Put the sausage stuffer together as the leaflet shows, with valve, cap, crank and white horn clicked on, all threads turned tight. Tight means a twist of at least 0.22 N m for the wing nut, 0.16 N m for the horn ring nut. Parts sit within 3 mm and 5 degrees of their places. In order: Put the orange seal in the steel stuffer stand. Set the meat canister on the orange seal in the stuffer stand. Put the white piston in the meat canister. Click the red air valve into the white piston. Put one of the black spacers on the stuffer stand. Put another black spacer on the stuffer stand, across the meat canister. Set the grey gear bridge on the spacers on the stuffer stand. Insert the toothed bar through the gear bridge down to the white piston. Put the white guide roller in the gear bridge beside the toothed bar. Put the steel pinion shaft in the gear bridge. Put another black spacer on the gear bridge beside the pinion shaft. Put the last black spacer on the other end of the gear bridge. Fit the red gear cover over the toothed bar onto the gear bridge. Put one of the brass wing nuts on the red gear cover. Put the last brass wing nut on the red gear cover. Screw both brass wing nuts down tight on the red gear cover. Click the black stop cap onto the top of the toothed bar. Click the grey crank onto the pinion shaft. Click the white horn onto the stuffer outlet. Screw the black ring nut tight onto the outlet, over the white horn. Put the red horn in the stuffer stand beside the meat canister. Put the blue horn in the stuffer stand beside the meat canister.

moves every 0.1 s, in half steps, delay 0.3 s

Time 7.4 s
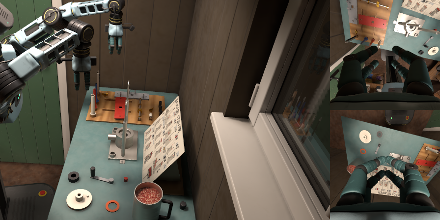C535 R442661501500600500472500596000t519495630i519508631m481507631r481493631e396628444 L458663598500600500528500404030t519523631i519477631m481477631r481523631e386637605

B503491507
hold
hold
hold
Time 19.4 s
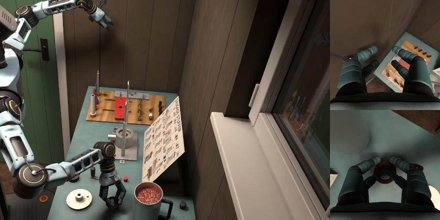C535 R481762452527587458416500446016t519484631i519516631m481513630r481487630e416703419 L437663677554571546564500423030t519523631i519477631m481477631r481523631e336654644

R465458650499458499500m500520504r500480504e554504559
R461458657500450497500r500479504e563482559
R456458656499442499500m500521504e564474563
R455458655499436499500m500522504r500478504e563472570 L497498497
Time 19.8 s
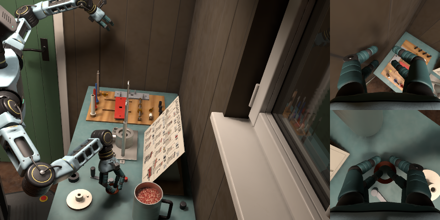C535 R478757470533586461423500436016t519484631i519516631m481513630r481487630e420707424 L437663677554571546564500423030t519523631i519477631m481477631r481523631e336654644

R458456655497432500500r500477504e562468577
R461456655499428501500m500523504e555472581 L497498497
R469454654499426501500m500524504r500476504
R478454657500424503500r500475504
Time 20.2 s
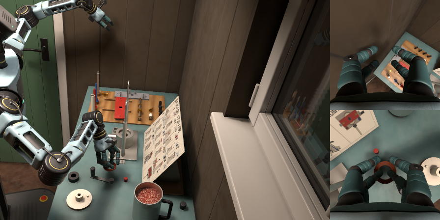C535 R471751496545585473448500414016t519484631i519516631m481513630r481487630e430704435 L437663677554571546564500424030t519523631i519477631m481477631r481523631e336654644

R496456656500424503500m500525504r500474504
R516460653501426504500m500526504
R540470640503434503500r500473504
R562482620506444503500m500527503r500472503
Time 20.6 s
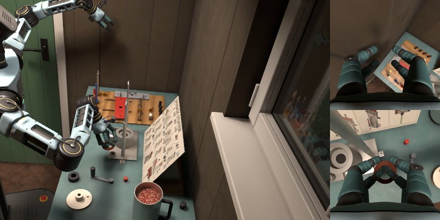C535 R467743523552585492488498401016t519484631i519516631m481513630r481487630e439701449 L436663677554571546564500424030t519523631i519477631m481477631r481523631e336654644

R576498591504462501500
R577514561504476501500m500528503r500471503
R558534535m500529504r500470503
R536546515m500530504
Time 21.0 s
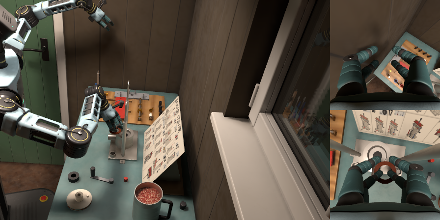C535 R473739546549586510523498403016t519484631i519516631m481513630r481487630e442698463 L436663678554571545564500423030t519523631i519477631m481477631r481523631e336654644

R514540503m500531504r500469503
Rm500532504
Rr500468503
Rm500533504r500467504
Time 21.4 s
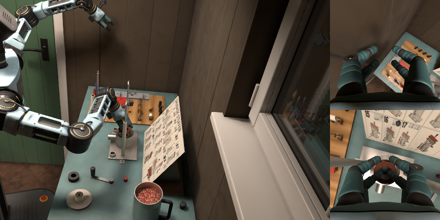C535 R482744553548587514530499405016t519484631i519516631m481513630r481487630e443698470 L437663678554571545564500423030t519523631i519477631m481477631r481523631e336654644

Rm500534503
Rr500466503
Rm500535503r500465503
Rm500536503
R500498497m500537503r500464503
Rr500463503 L499498496
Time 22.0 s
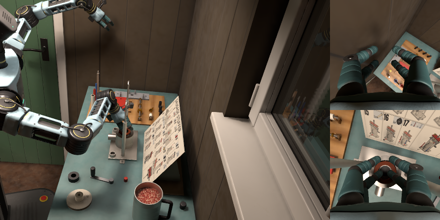C535 R483746553548586515531499405016t519484631i519516631m481513630r481487630e442699469 L436663677554571545564500423030t519523631i519477631m481477631r481523631e336654644

Rm500538503
Rm500539503r500462503
Rm500540503r500461503
Rr500460503
Rm500541502
R499504496m500542502r500459502
R499510496r500458502
R500516497501500501500m500543502
R499520499m500544502r500457502
R499522499r500456502
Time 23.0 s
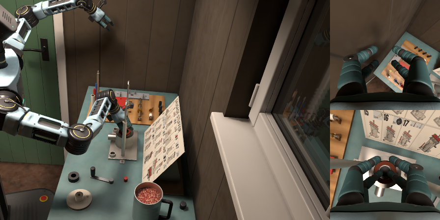C535 R483747553548586515531499405016t519484631i519516631m481513630r481487630e442699469 L437663677554571545564500423030t519523631i519477631m481477631r481523631e336654644

R499522499
R500516497m500545501r500455501
hold
Rm500546501r500454501
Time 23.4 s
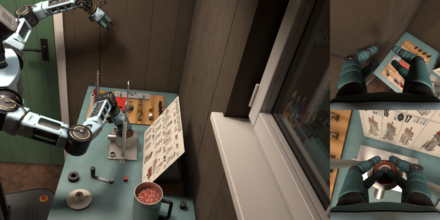C535 R483750553547587515531500405016t519484631i519516631m481513630r481487630e442700469 L437663677554571545564500423030t519523631i519477631m481477631r481523631e336654644

R497502497
Rm500547501r500453501
hold
Rt500504500i500496500m500520505r500480505
Rm500504503r500497503
Rt500504500i500496500m500499501r500501501
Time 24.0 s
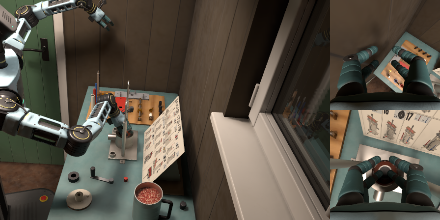C535 R483752553547587515531500405016t519484631i519516631m481513630r481487630e442701469 L436663677554571545564500423030t519523631i519477631m481477631r481523631e336654644

Rt500504500i500496500m500496500r500504500
Rt500504500i500496500m500495500r500505500
Rt500504500i500496500m500495500r500505500
Rt500505500i500496500m500495500r500505500
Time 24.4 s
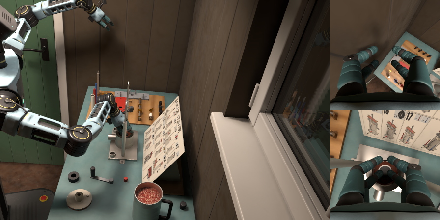C535 R483751553547587515531500405008t519488631i519512631m481513631r481488631e442701469 L436663677554571545564500423030t519523631i519477631m481477631r481523631e336654644

Rt500504500i500496500m500495500r500505500
R500500497t500503500i500496500
R500484497t500504498i500494497m500493497r500507497
R500468497t500508496i500488494m500488494r500512494
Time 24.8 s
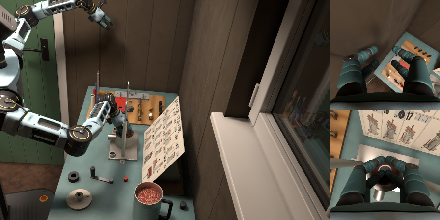C535 R483751553547587515531500405000t519493631i519508631m481508631r481492631e442701469 L436663677554571545564500423030t519523631i519477631m481477631r481523631e336654644

R500466497t500504498i500494497m500494497r500506497
Ri500495498 L496496496
Rt500503499
Rt500503499i500495498m500495498
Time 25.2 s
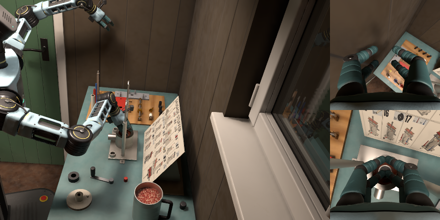C535 R483749553547587515531500405000t519495631i519507631m481506631r481494631e442700469 L437663677554571545564500423030t519523631i519477631m481477631r481523631e336654644

hold
Rt500503499r500505498
R483492489501502499500t500497501i500501500m500501500r500499500
R459478474503504497500t500474506i500524506m500524506r500476506 L499500499
R434466447504510499500t500454504i500551503m500551503r500449503
R417458419507520501500t500447499i500556499m500557499r500443499
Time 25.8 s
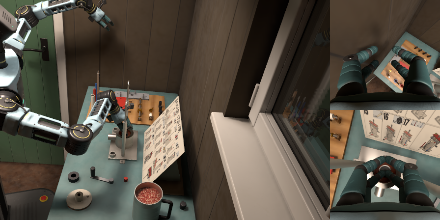C535 R483747553547587515531500405000t519494631i519507631m481506631r481494631e442699469 L436663677554571545564500423030t519523631i519477631m481477631r481523631e336654644

R421460395510536504500t500462495
R441468375513552507500t500480495r500479494
R476478353511566511500t500493497i500524493m500507497
R510488342513576513500i500513495m500502498 L501496493
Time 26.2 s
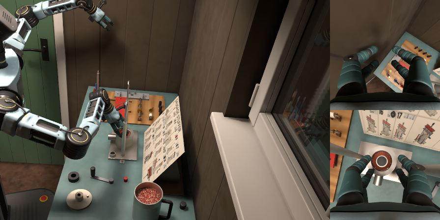C535 R474742546549586515526502403077t519453636i519546636m481545637r481455637e442699461 L437664678554571545564500423030t519523631i519477631m481477631r481523631e336654644

R537490340511580517500i500504498
R556490342510580518500 L499500501499500501500
R571486345509576517500i500499501
R596478334507582515500t507513507
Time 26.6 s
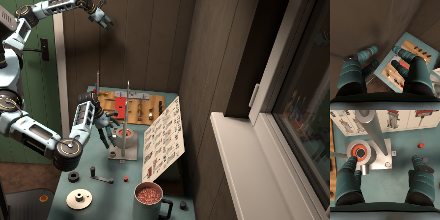C535 R468738524548587507494511401112t519434631i519566631m481566632r481434631e438698444 L437663677554571545564500423030t519523631i519477631m481477631r481523631e336654644

R507506493501498501500t516520512 B500500500
R465520550499472501500t505506503i500499500
Rt501500500
hold
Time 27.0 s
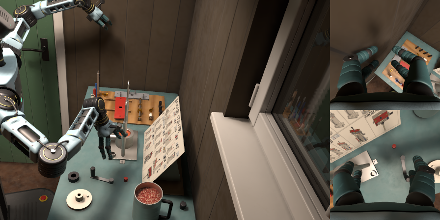C535 R476735500541591493456513411112t514429629i519567631m481566631r481434631e431694431 L434663679554571545564499423030t519523631i519477631m481477631r481523631e337653644

hold
R517494469501508501500 L499496493501500499500
R542492437501516504500 L504496490
R565486405501532507500
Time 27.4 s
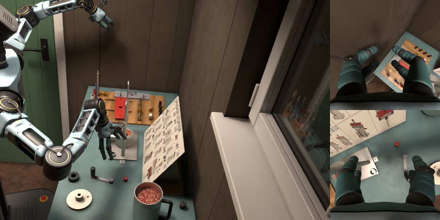C535 R472737507541591497467512406112t519435632i519566631m481566631r481434631e433696434 L436664678554571545564500424030t519523631i519477631m481477631r481523631e336654644

R579480385502544510500
R588476370500556511500
R591474365500562514500
R593474362500566514500
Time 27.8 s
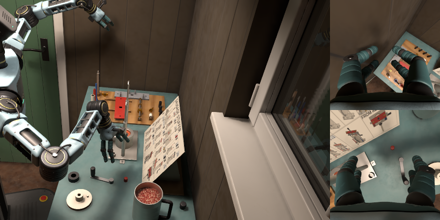C535 R477736500539592495460512409112t519434631i519566631m481566631r481434631e431694431 L437663677554571545564500424030t519523631i519477631m481477631r481523631e336654644

R595474363500566514500
R595476363499564513500
R589476369500556511500
R574480388500544508500
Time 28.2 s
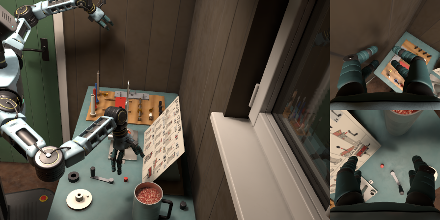C535 R493733478527595484431508428112t519434631i519566631m481566631r481434631e430691428 L436663678554571545564500424030t519523631i519477631m481477631r481523631e336654644

R557482410499530504500
R535488444
R517494472497508500500
hold
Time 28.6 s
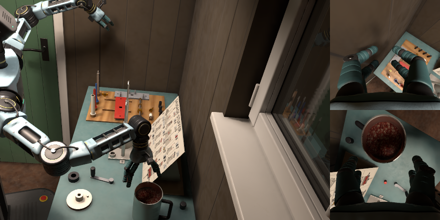C535 R508729456513597479411501454112t519434631i519566631m481566631r481434631e434689433 L436663677554571545565500424030t519523631i519477631m481477631r481523631e336654644

hold
R497498500
hold
hold
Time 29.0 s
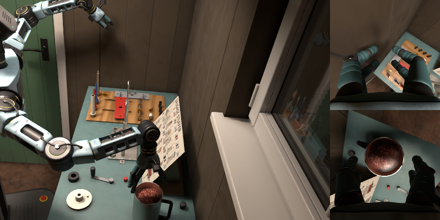C535 R512728449509597477408500461112t519434631i519566631m481566631r481434631e436687436 L436663677554571545565500424030t519523631i519477631m481477631r481523631e336654645

hold
R499498501 L496500501
hold
hold
hold
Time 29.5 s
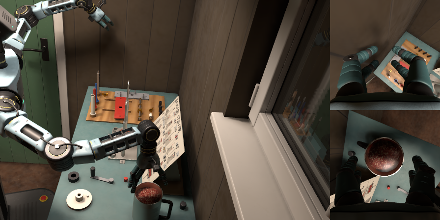C535 R512728449510597477408500461112t519434631i519566631m481566631r481434631e436687436 L436663677554571545565500424030t519523631i519477631m481477631r481523631e336654644

hold
R500520494499500499500
R503540489
R504552487499498499500
R504548487 L499498499
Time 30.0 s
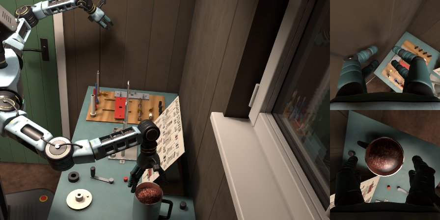C535 R512728450510597477408500461112t519434631i519566631m481566631r481434631e436687436 L436663678554571545565500424030t519523631i519477631m481477631r481523631e336654645

R503540489
R501534490
R500522494
R499512496
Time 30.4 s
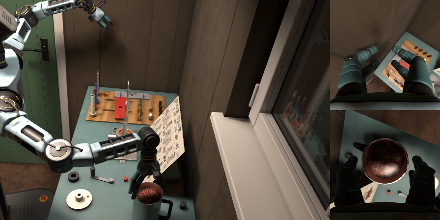C535 R514736448510596476408500460112t519434631i519566631m481566631r481434631e435689436 L436663678554571545565500424030t519523631i519477631m481477631r481523631e336654645

hold
hold
hold
Rt500505500i500495500m500494500r500505500
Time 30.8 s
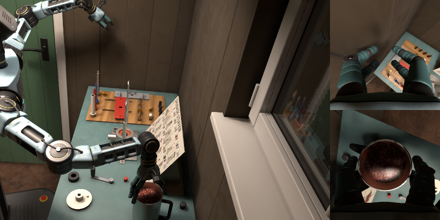C535 R514740447511596476408500460112t519434631i519566631m481566631r481434631e435691436 L436663678554571545565500424030t519523631i519477631m481477631r481523631e336654645

hold
Ri500495500r500505500
Rt500498500i500496500m500495500r500501500
R497498500t500507502i500489503m500489503r500511503
Rt500524504i500466504m500466503r500535504
Rt500540501i500445497m500445496r500557497
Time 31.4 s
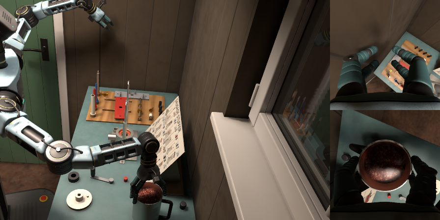C535 R514740447511596476408500460108t519438631i519562631m481561631r481438631e435691436 L436663678554571545565500424030t519523631i519477631m481477631r481523631e336654645

Rt500542500i500439493m500439492r500562493
R497498500i500438492m500439491
R497490500
R497482500
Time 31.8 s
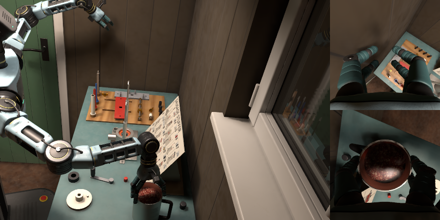C535 R514740447511596476408500460101t520442632i519559632m481558632r481442632e435691436 L436663678554571545565500424030t519523631i519477631m481477631r481523631e336654645

R497466500
R497454500
R496454501
R493458504
hold
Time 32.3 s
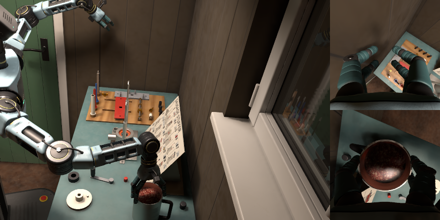C535 R514739446510597476408500460100t520442632i519559632m481558632r481442632e435691436 L437663677554571546565500424030t519523631i519477631m481477631r481523631e336654645

hold
hold
hold
hold
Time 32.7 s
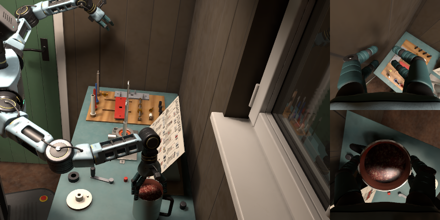C535 R514734446510597476408500460100t520442632i519559632m481558632r481442632e435689435 L436663677554571546565500424030t519523631i519477631m481477631r481523631e336654645

hold
R492484506
hold
hold
hold
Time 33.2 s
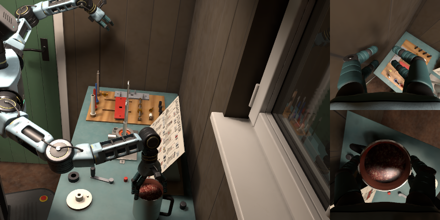C535 R514734446510597476408500460100t520442632i519559632m481558632r481442632e435689435 L436663677554571546565500424030t519523631i519477631m481477631r481523631e336654645

R471478524501480504500
R448468550504458510500t498539500i501438492m501439491r501559493 L496500501
R420456581509434514500i501438492m501439491r501559493
R402448600511420517500i501438492m501439491r501559493
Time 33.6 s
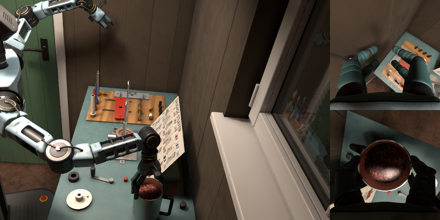C535 R514733447510597476408500460100t520442632i519559632m481558632r481442632e435689435 L437663677554571546565500424030t519523631i519477631m481477631r481523631e336654645

R394444614511412517500i501438492m501439491r501559493
R392444618511410517500i502438492m501439491r502559493
R397444620510408515500i502438492m502439491r502559493
R399442620510406515500i502438492m502439491r502559493
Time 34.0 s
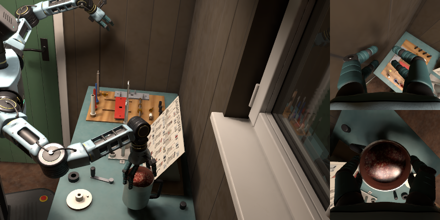C535 R502728460511598484429497429100t520442632i519559632m481558632r481442632e432688430 L437663677554571546565500424030t519523631i519477631m481477631r481523631e336654645

R402442620510406513500i502438492m502439491r502559493
R406442618510406510500i502438492m502439491r502559493e519484521
R411444617510408507500i502438492m502439491r502559493e524478529
R416446614511406506500i502438492m502439491r502559493e527470535
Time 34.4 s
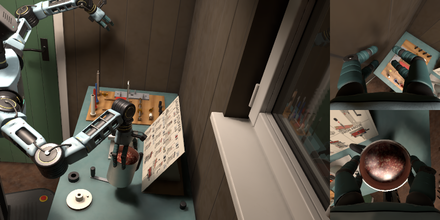C535 R485721479509599494475497403101t520442632i519559632m481558632r481442632e430687428 L437663677554571545565500424030t519523631i519477631m481477631r481523631e336654645

R423448613511406506500i502438492m502439491r502559493e532468545
R429448612513406504500i502438492m502439491r502559493e533474552
R436450611511408503500i502438492m502439491r502559493e536470560
R443452607511408500500i502438492m502439491r502559493e533476566 L496498499
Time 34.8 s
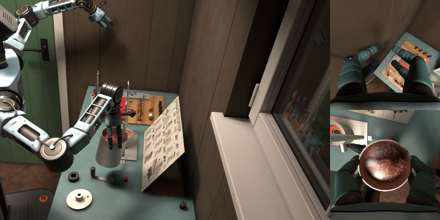C535 R471713499507600504529502404101t520442632i519559632m481558632r481442632e434685432 L437663678554571545565500424030t519523631i519477631m481477631r481523631e336654644

R453458605513408498500i502438492m502439491r502559493e533480572
R461460602513406498500i502438492m502439491r502559493e530486577
R473466599514406497500i502438492m502439491r502559493e526488579 Le504496499
R485472595513406496500i502438492m502439491r502559493e522490580
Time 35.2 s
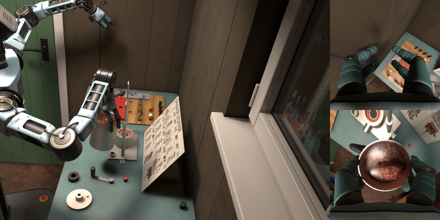C535 R462707517502599512573506432101t520442632i519559632m481558632r481442632e439680441 L437663678554571545565500424030t519523631i519477631m481477631r481523631e336654644

R502480592514408494500i502438492m502439491r502559493e518496579
R522488589514408494500i502438492m502439491r502559493e514500586
R549504582515410493500i502438492m502438491r502559493e511502589
R571520573515412493500i503438492m502438491r503559493e505506586
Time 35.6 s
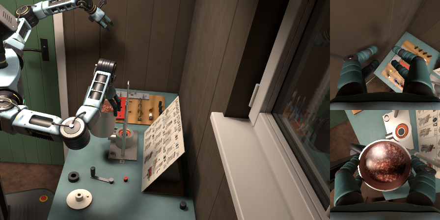C535 R458703534496598518598508481100t520442632i519559632m481558632r481442632e443678453 L436664678554571545565500424030t519523631i519477631m481477631r481523631e336654644

R593532557514424491500i503438492m503438491r503559493e502504583
R599544539511440494500t498539500i503438492m503438491r503559493e498502579
R579550522508460494500i503438492m503438491r503559493e496506561
R551550508504478496500i503438492m503438491r503559493e496506535
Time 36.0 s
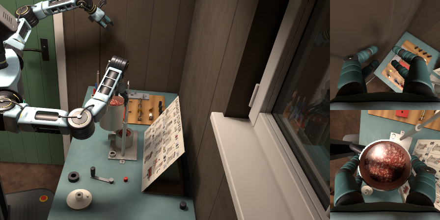C535 R466705548488597521594504533100t520442632i519559632m481558632r481442632e445679467 L436663678554571545565500424030t519523631i519477631m481477631r481523631e336654644

R523532500i503438492m503438491r503559493e497508517
R507512496i503438492m503438491r503559493
Ri503438492m503438491r503559493
Ri503438492m503438491r503559493
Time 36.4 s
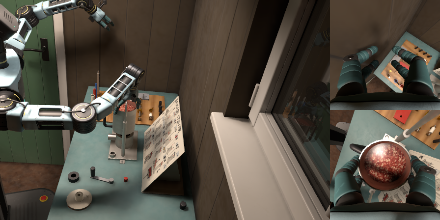C535 R479715552485596522584501555100t520442632i519559632m481558632r481442632e445680478 L437664678554571545565500424030t519523631i519477631m481477631r481523631e336654644

Ri503438492m503438491r503559493
R497490497i503438492m503438491r503559493
Ri503438492m503438491r503558493
Ri503438492m503438491r503558493
R497490492i503438492m503438491r503558493 L494494494
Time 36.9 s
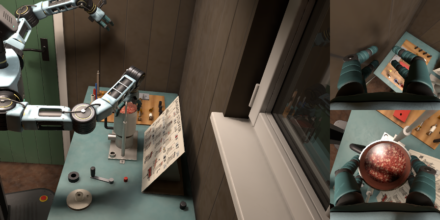C535 R480717552485596522584500555100t520442632i519559632m481558632r481442632e445681478 L437664678554571545565500424030t519523631i519477631m481477631r481523631e336654644

Ri503438492m503438491r503558493
Ri503438492m503438491r503558493
Ri503438492m503438491r503558493
Ri503438492m503438491r503558493
Ri503438492m503438491r503558493
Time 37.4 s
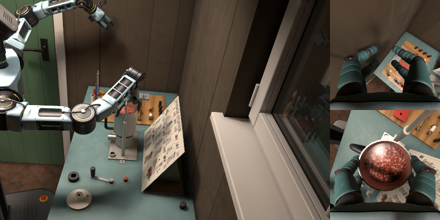C535 R480717552485596522584500555100t520442632i519559632m481558632r481442632e445681478 L436663678554571545565500424030t519523631i519477631m481477631r481523631e336654644

Rt497540500i503438492m503438491r503558493 L494498494
R497490494i503438492m503438491r504558493
R500490494504504501500i504438492m503438491r504558493
R501490493506506503500i504438492m503438491r504558493 L496496496
Ri504438492m503438491r504558493
R497494494i504438492m504438491r504558493
R496500496i504438492m504438491r504558493
R496506496501500501500i504438492m504438491r504558493
